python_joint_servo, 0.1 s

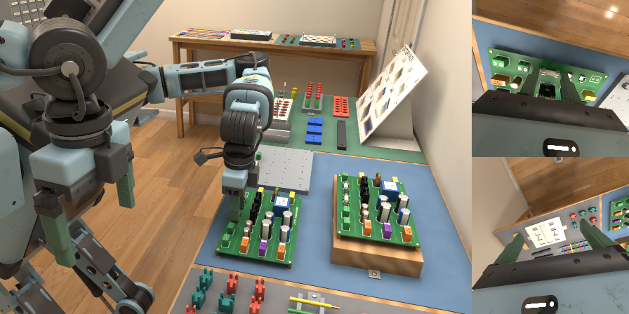R joints 20 134 35 117 137 -85 43, 380 -282 1118, 0 0 -100, 0 100 0, 110. L joints 128 32 -98 116 95 -84 89, 432 106 894, 0 0 -100, -11 99 0, 43. Torso joints 365. Base. Camera 664 -590 1423, -29 83 -47, 94 33 2
right.servo_j([0.341, 2.347, 0.606, 2.043, 2.388, -1.478, 0.752])
right.gripper.move(0.110)
left.servo_j([2.230, 0.565, -1.704, 2.026, 1.650, -1.471, 1.560])
left.gripper.move(0.043)
torso.move(0.365)
base.move(0.000, 0.000, 0.000)

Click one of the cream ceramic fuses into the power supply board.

right.servo_j([0.338, 2.347, 0.605, 2.045, 2.387, -1.475, 0.752])
left.servo_j([2.248, 0.564, -1.711, 2.024, 1.666, -1.467, 1.557])
torso.move(0.366)
